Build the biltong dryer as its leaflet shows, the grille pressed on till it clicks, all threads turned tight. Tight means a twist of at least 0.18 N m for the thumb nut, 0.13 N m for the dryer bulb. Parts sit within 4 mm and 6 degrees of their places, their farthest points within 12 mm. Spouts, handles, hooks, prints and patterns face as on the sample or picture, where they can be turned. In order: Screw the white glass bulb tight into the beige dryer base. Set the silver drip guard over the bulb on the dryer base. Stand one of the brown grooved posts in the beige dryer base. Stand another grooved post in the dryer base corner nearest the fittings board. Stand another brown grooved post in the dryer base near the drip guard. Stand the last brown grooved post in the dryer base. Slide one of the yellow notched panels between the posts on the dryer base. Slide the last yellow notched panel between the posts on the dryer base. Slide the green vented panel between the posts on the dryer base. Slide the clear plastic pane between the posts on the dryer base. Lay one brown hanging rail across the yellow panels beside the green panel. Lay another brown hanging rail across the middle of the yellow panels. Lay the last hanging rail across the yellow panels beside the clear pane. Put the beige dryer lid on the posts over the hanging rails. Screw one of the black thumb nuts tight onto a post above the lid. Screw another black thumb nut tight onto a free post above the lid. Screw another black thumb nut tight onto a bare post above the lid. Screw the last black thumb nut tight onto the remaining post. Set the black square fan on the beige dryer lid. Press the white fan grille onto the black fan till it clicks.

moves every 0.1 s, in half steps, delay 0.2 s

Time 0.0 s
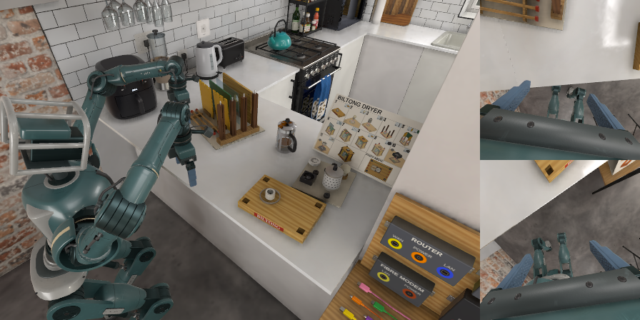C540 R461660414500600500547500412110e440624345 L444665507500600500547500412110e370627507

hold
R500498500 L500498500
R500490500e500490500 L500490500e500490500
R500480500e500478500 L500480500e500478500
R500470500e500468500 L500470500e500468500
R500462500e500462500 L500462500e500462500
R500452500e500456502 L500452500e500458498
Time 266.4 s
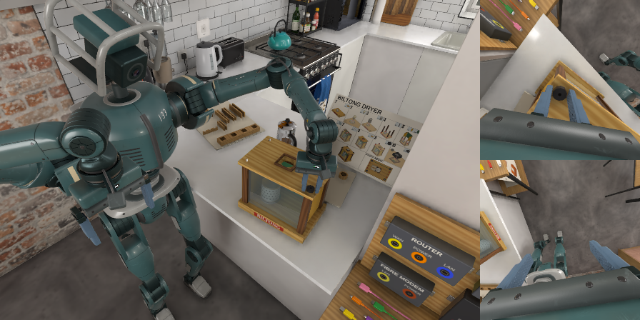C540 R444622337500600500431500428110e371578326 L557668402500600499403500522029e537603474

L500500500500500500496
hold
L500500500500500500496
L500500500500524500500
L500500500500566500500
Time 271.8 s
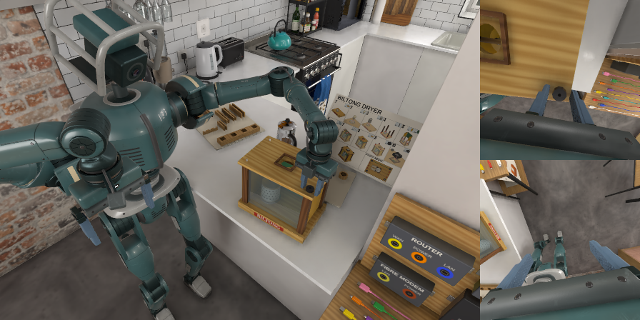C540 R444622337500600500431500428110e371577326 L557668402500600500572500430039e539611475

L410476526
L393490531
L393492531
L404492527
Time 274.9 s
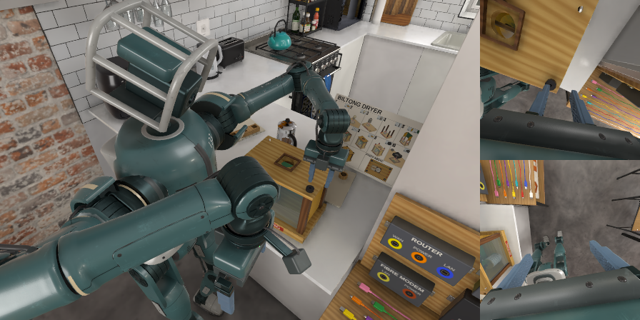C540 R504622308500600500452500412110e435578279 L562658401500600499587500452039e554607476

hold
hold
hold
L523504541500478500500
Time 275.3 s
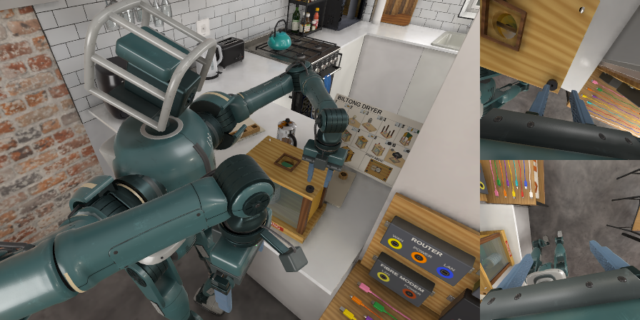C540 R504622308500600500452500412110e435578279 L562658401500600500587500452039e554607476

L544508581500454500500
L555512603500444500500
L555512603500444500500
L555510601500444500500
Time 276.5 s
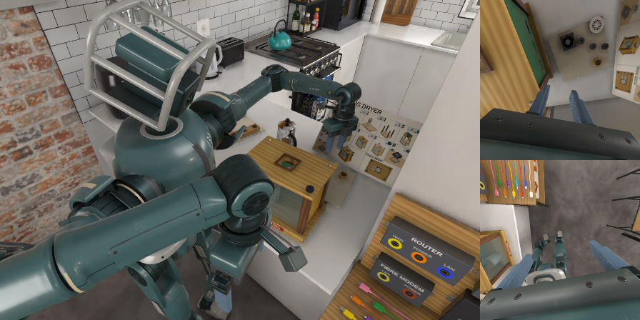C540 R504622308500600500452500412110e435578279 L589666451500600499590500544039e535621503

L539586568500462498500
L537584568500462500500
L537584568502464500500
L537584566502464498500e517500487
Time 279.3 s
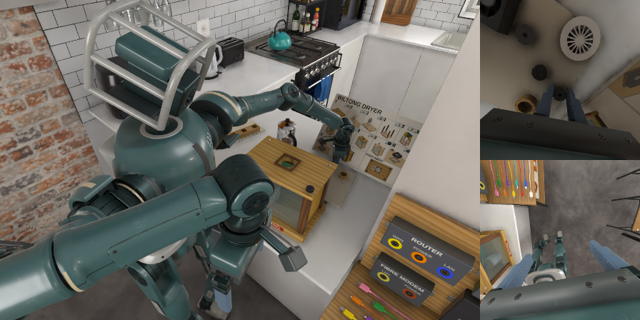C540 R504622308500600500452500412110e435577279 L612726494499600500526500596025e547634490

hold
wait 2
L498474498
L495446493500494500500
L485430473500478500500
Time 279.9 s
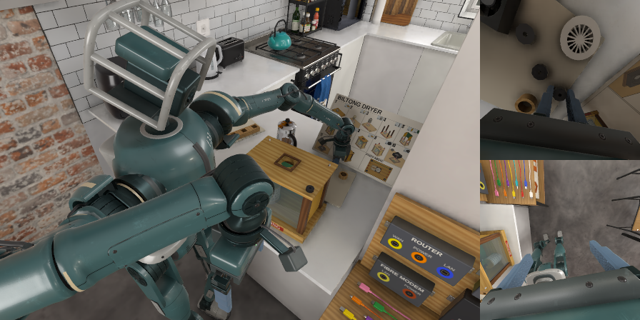C540 R504622308500600500452500412110e435577279 L612726494499600500527500596025e547632491

L472428450500462500500
L465426437500452502500
L463426432500446502500
L463426432500446502500
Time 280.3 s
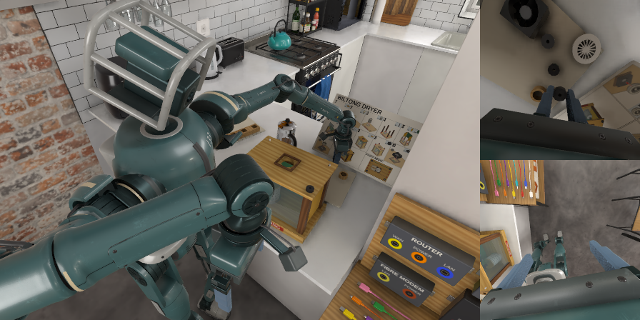C540 R504622308500600500452500412110e435577279 L609711487500600500508500600025e539626499

L463426432500446502500
L464426430500446502500
L465428433500446502500
L465428433500446502500
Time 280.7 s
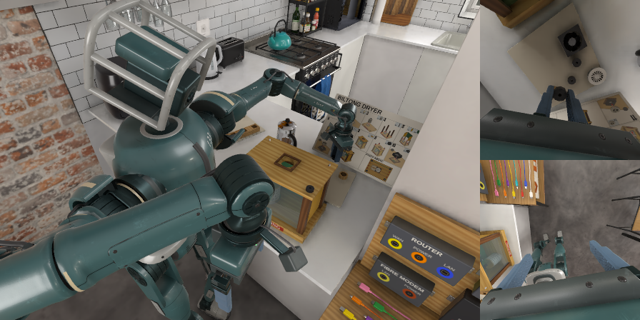C540 R504622308500600500452500412110e435577279 L601695473500600500470500595025e534624504

L465428433500446500500
L464426430500446500500
L463426432500446502500
L465428433500444502500
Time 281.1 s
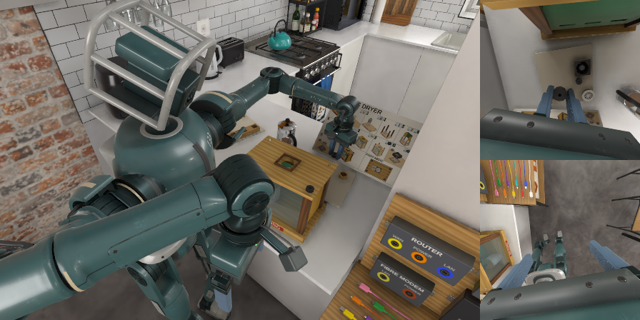C540 R504622308500600500452500412110e435577279 L594680459500600500436500577025e533623504

L466428431500444500500e520474481
L464432427500444500500e522466478
L463438426500444500500
L467458437500450502500
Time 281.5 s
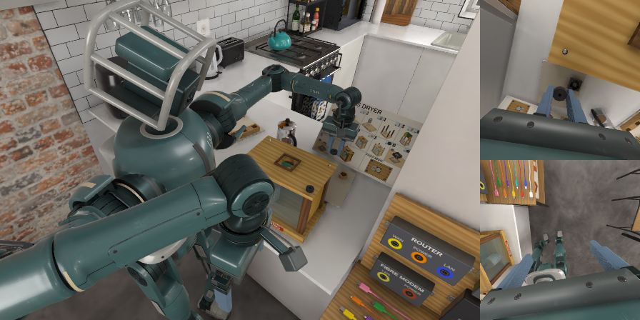C540 R504622308500600500452500412110e435577279 L587666446500600500414500550025e536620501

L474478451500460502500
L487492473500476500500
hold
hold
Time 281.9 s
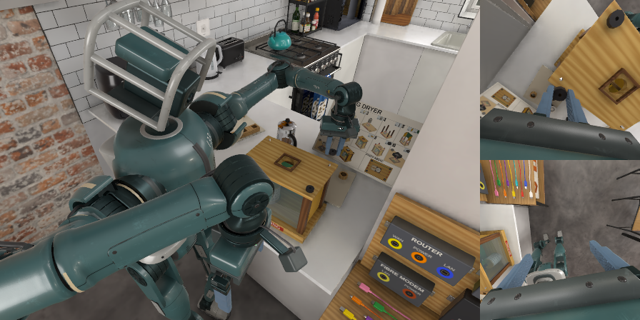C540 R504622308500600500452500412110e435577279 L580657433500600501401500517025e541614496

hold
hold
hold
L502502500
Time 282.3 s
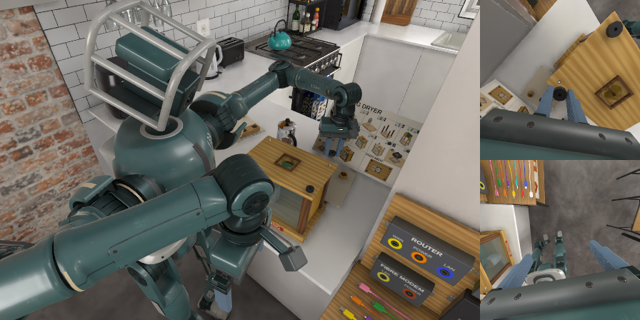C540 R504622308500600500452500412110e435577279 L580656432500600501401500513025e542614495

hold
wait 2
L500508500498486500500
L500518500498472500500
L502524500500466502500
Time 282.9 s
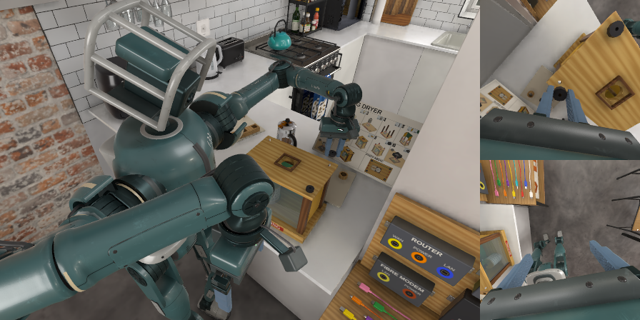C540 R504622308500600500452500412110e435577279 L580657432500600500401500513025e542614496

L502524500500466502500
L502524500498466500500
L500522500498468500500
L500514500500480500500
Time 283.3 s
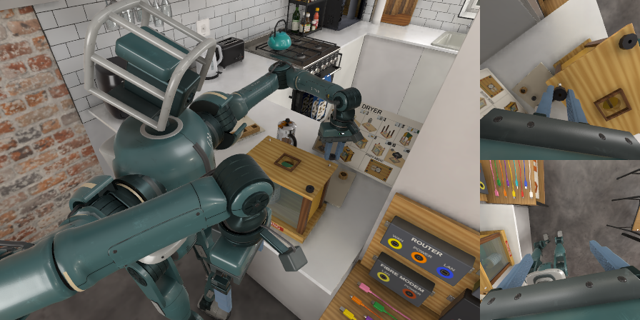C540 R504622308500600500452500412110e435577279 L580662432500600500401500488025e541615496

L500504500500492500500
hold
hold
hold
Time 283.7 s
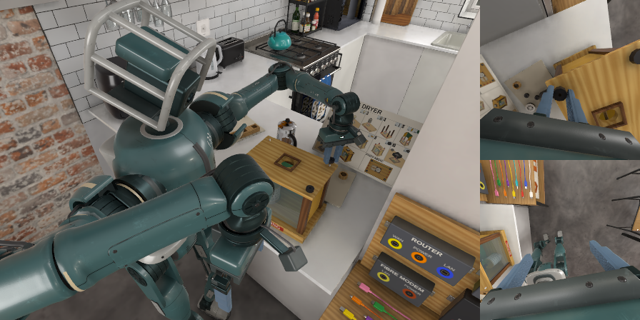C540 R504622308500600500452500412110e435577279 L580664432500600499403500476025e541616496

hold
L500506500
L500510500
L500516500
L502518500
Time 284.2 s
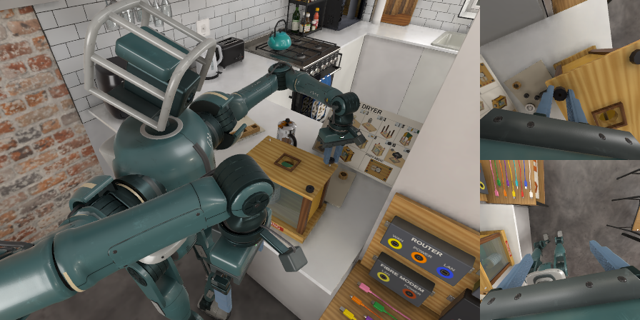C540 R504622308500600500452500412110e435577279 L580665432500600499403500476025e541616496

L502512500
hold
L500502500
hold
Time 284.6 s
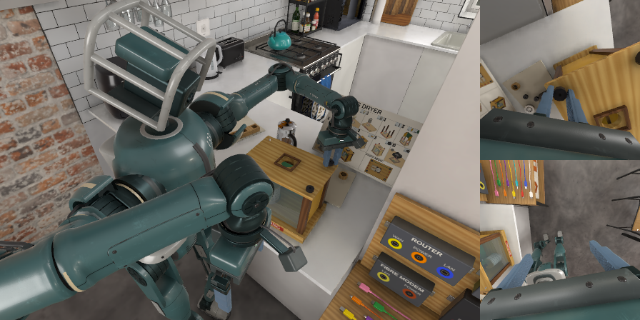C540 R504622308500600500452500412110e435577279 L581667432500600499403500476025e541617496

L500502500500508500500
L500502500500546500500
L500502500500588498500e500496498
L500502500500610498500
L500502500500616498500
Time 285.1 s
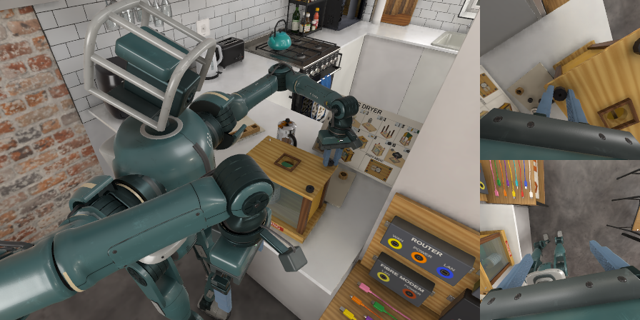C540 R504622308500600500452500412110e435577279 L580667432500600499400500507025e541617496

L500502500500616498500
L500502502500616498500
L500502502500616498500e498498502
L502502502500616498500
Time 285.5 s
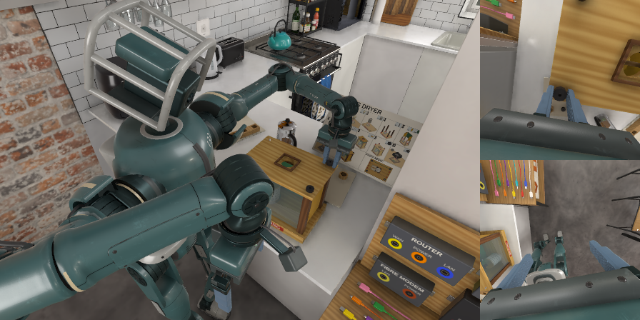C540 R504622308500600500452500412110e435578279 L580667432500600499438500579025e541617496

L502502500498616498500
L502502500498616498500
L502502500500616498500
L502502500498616498500e498498502
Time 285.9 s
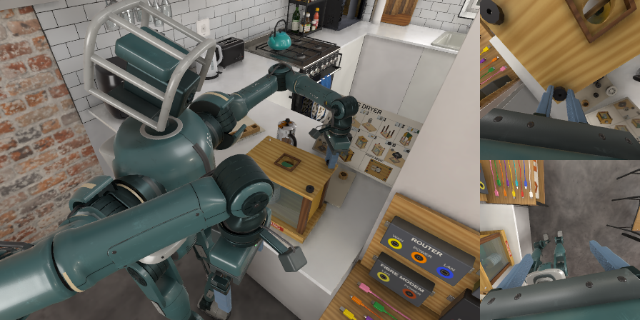C540 R504622308500600500452500412110e435578279 L580667432500600500517500599025e541617496

L502502500498616498500
L502502500498616498500
L502502500500614500500
L502502500500614500500
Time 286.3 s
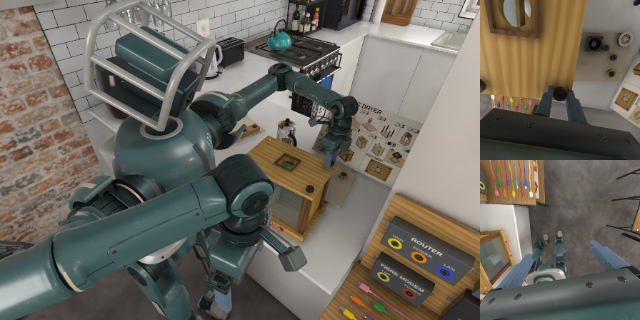C540 R504622308500600500452500412110e435578279 L580667432500600499584500554025e541617497

L502502500500616498500
L502502500500616498500e498494502
L502502500500616498500
L502502500500616498500
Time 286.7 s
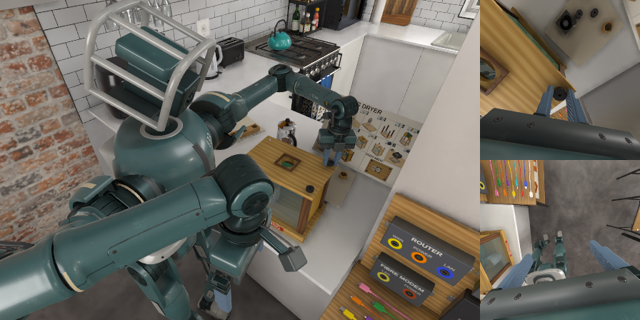C540 R504622308500600500452500412110e435578279 L580667432500600499597500474025e541617496

L502502500500616498500
L502502500498616498500
L502502500498616498500
L502502500500616498500
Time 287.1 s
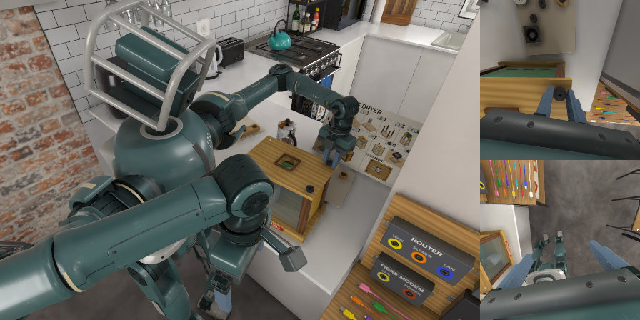C540 R504622308500600500452500412110e435578279 L581667432500600499546500411025e541618496

L500502500500616498500e498494502
L500502500498616498500
L500502500498616498500
L500502500500608500500
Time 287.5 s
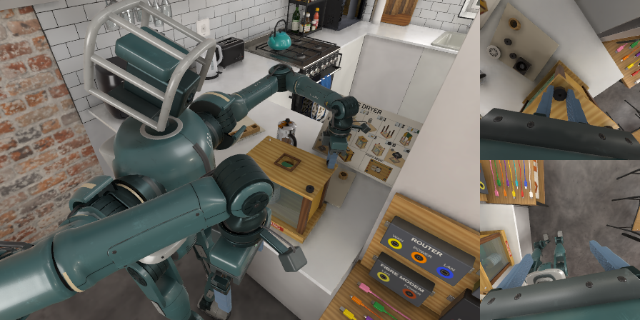C540 R504622308500600500452500412110e435578279 L581667432500600499465500406025e541617496

L500502500500570500500
hold
hold
hold
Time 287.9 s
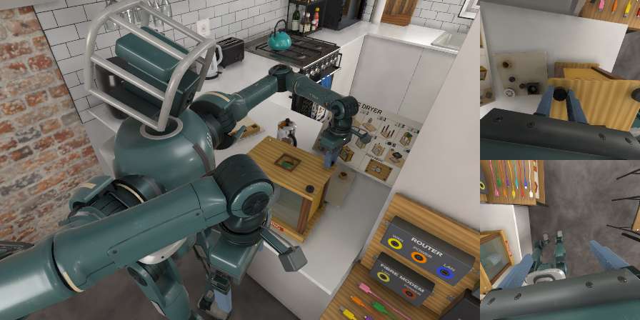C540 R504622308500600500452500412110e435578279 L581667432500600499423500436025e541618496

L500502500500500500510
L500502500500500500509
L500500500
hold
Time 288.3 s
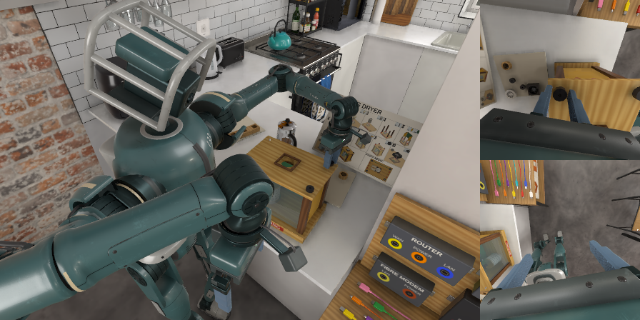C540 R504622308500600500452500412110e435578279 L581668432500600499423500437035e541618496

L500498500500474500500
L502500500500432500500
L502500502500400502500
L500500502500390502500e498494502
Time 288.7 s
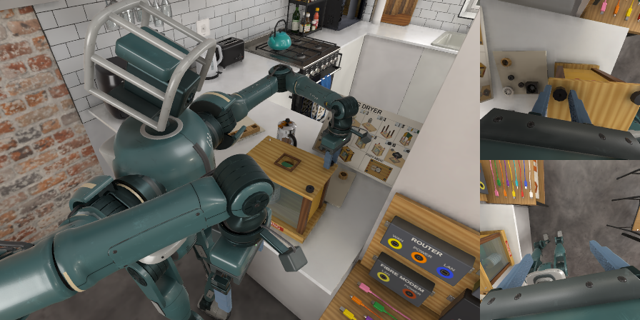C540 R504622308500600500452500412110e435578279 L581667432500600499438500421034e541618496

L500500500500388500500
L500500500500388500500
L500500500500388502500
L500500500500388502500
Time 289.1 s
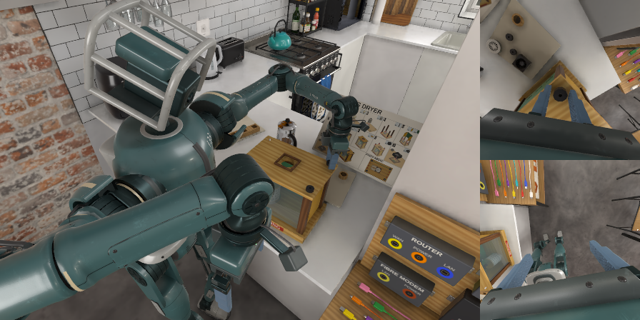C540 R504622308500600500452500412110e435577279 L581667432500600499513499401034e541618497

L500500500500388502500
L500500500500388500500e498494502
L500500502500388500500
L498500500500388500500
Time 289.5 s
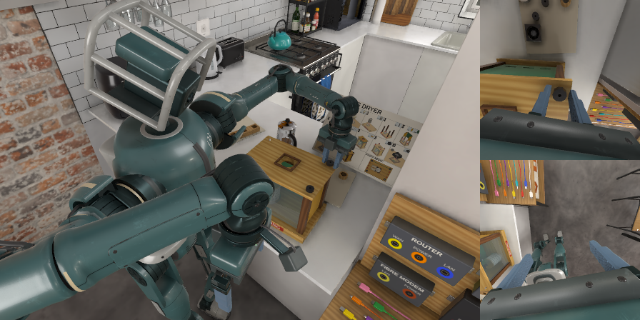C540 R504622308500600500452500412110e435577279 L581668432500600499581499441034e541618497

L498502500500388502500
L500500500500388502500
L500500500500388502500
L500500500500388500500e498496502
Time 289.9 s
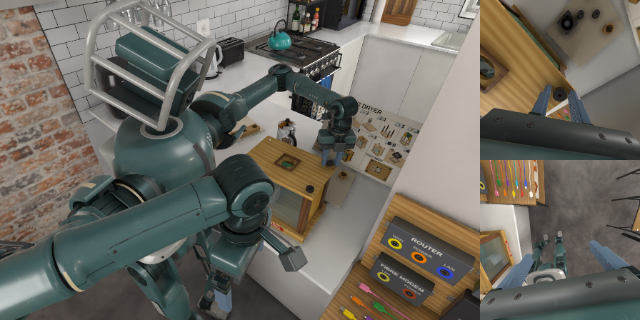C540 R504622308500600500452500412110e435577279 L581668432500600499598500518034e541618497

L500500500500388500500
L500498500500388502500
L498500500500388502500
L500500500500388502500e500494498
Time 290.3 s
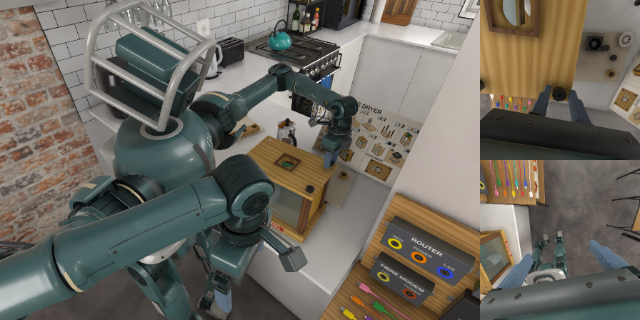C540 R504622308500600500452500412110e435578279 L580667432500600499563500577034e541617497

L500500500500390500500
L500500498500388500500
L500500498502388502500
L500500500500388502500
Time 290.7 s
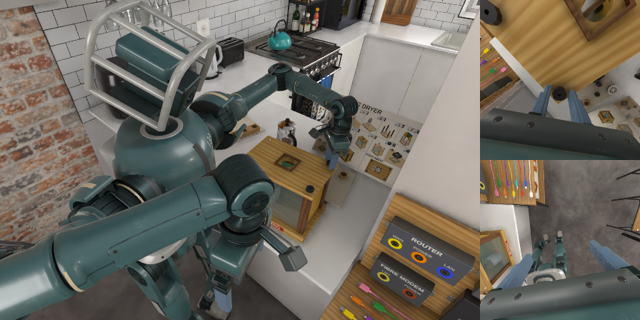C540 R504622308500600500452500412110e435578279 L580667432501600499478501598034e541617497

L500500500500388500500
L500500500500388500500e500494498
L500500500500388502500
L500500498500388502500
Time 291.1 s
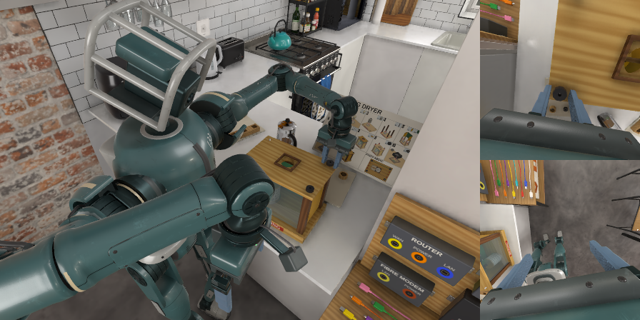C540 R504622308500600500452500412110e435578279 L580667432501600499420501560034e541617497

L500500500500412502500
L502500500500456500500
hold
L500500500500498500500
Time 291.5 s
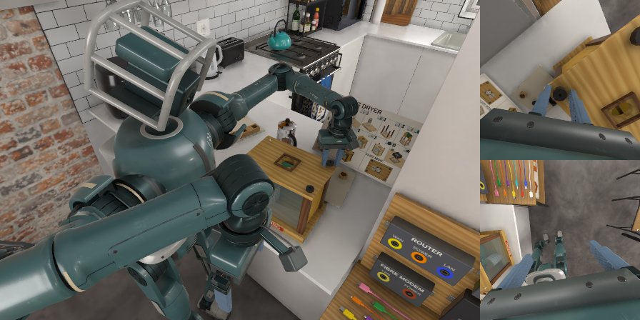C540 R504622308500600500452500412110e435577279 L581667432500600499400500494034e541617497

L500500500500500500492
hold
L500500500500500500492
L500500500500500500492
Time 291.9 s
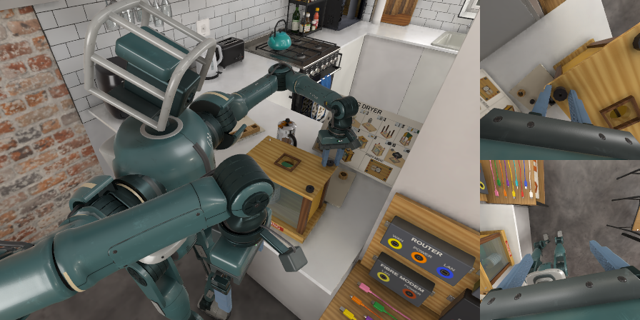C540 R504622308500600500452500412110e435577279 L581667432500600499400500494026e541617497

hold
L500500500500500500492
L500500500500524500500
L500500500500568500500
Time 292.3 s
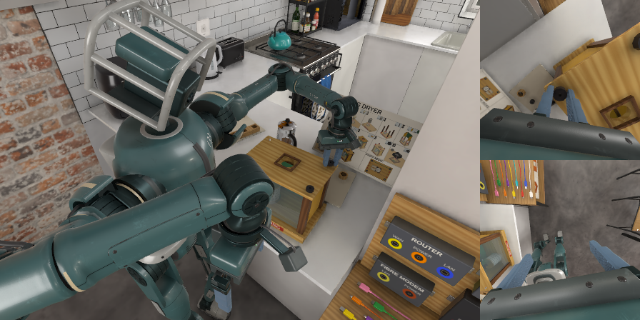C540 R504622308500600500452500412110e435577279 L581667432500600499400500494025e541617497

L500500500500600500500e500494498
L500500500500610498500
L500500500500612498500
L500500500500612498500
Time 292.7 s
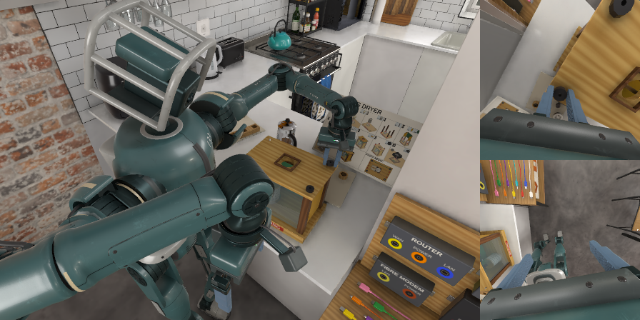C540 R504622308500600500452500412110e435578279 L580667432500600499414501552025e541616497

L500500502500612498500
L500500502500612498500
L500500502500612498500e497500504
L500500502500612498500
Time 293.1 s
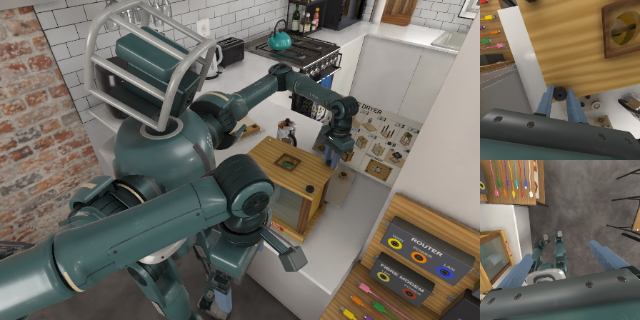C540 R504622308500600500452500412110e435578279 L580667432500600499478501598025e541617497

L500500502500612498500
L500500502500612498500
L500500502500612498500e498496502
L502500502500612498500
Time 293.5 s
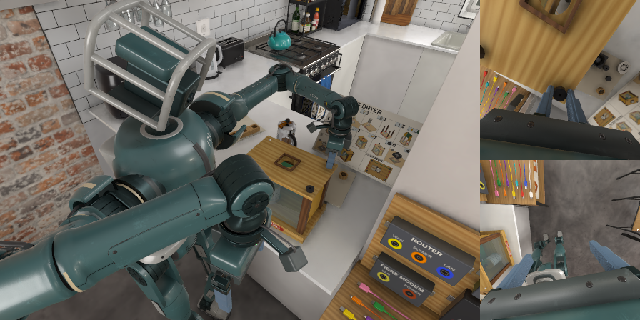C540 R504622308500600500452500412110e435577279 L580667432500600499555500583025e541618497

L502500502500612498500
L502500502500612498500
L502500502500612498500
L502500502500612498500
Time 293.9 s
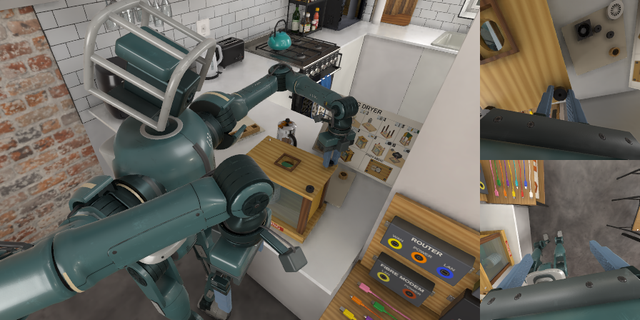C540 R504622308500600500452500412110e435577279 L580668432500600499598500517025e541618497

L502500500500612498500e500494498
L502500500500612498500
L502500500498612498500
L502500500498612498500
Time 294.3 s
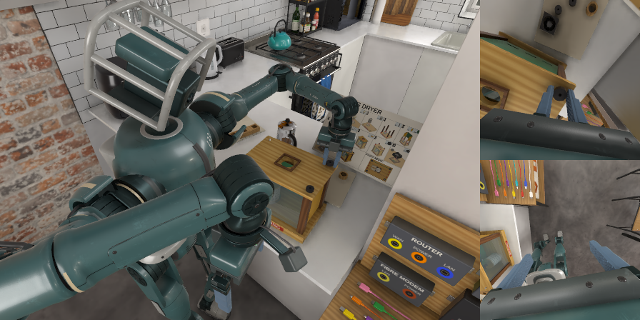C540 R504622308500600500452500412110e435578279 L580668432500600500581500441025e541617496

L502500500498612498500
L502500500498612498500
L502500500498612498500e498496502
L502500500498612498500
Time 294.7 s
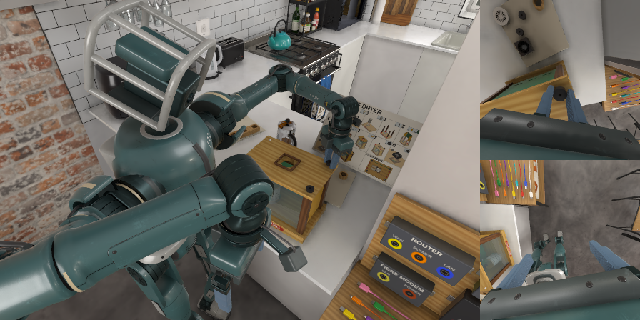C540 R504622308500600500452500412110e435578279 L580668432500600500513500401025e541618496

L502500500498612498500
L502500500498612498500
L502500500498588498500
L502500500500546500500
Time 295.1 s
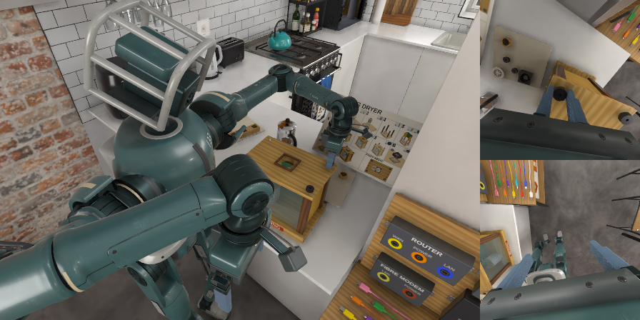C540 R504622308500600500452500412110e435577279 L580668432500600500446500416025e541618496

hold
hold
hold
L502500500500500500510
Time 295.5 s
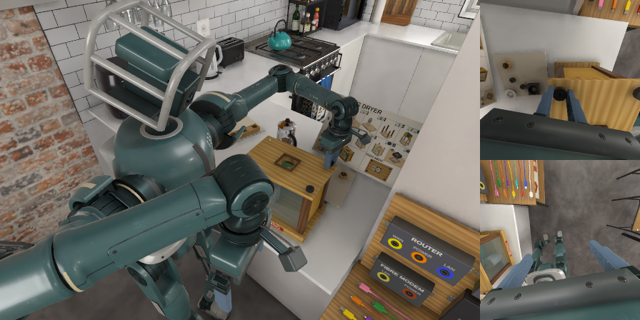C540 R504622308500600500452500412110e435577279 L580668432500600500423500437025e541618496

L502500500500500500509
hold
hold
L498500500500474500500
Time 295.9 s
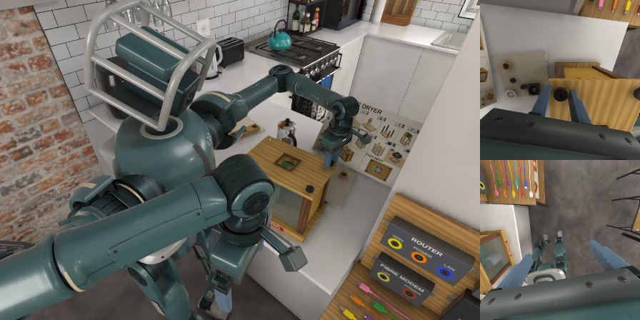C540 R504622308500600500452500412110e435577279 L581668432500600500423500437034e542618496

L498500500500432500500
L500500500500400500500e498496502
L500500500500390500500
L500500500500388500500
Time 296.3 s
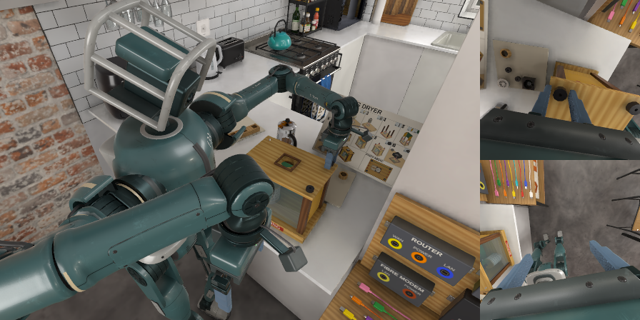C540 R504622308500600500452500412110e435578279 L581668432500600500454500411034e541618496

L500500500500388502500
L500500502500388502500
L500500500500388502500e498492502
L500500500500388500500
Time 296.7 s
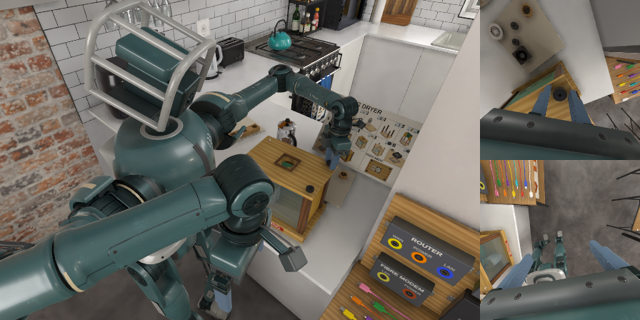C540 R504622308500600500452500412110e435578279 L581668432500600500533500406034e541618496

L500500500500388500500
L500502500500388500500
L500500500500388500500
L500500500500388502500
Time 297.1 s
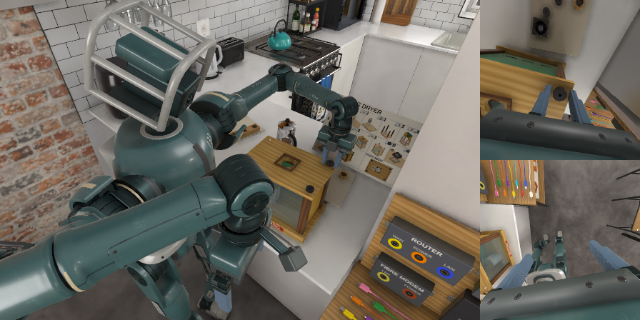C540 R504622308500600500452500412110e435578279 L581668432500600499586500450034e541617497

L498500500500388502500
L500500502500388500500e498494502
L500500500500388500500
L500500500500388500500
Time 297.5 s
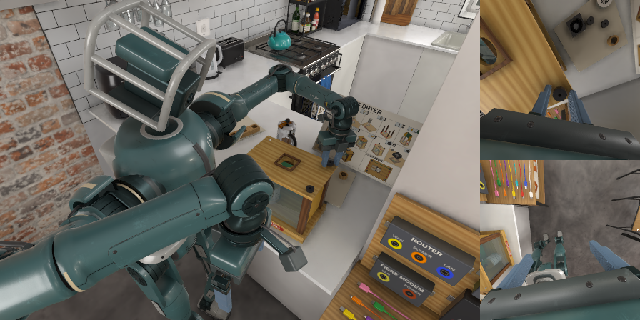C540 R504622308500600500452500412110e435577279 L580668432500600500593500537034e541618497

L498500500500388502500
L500500500500388502500
L500500500500388500500
L500500498500388500500e498494502
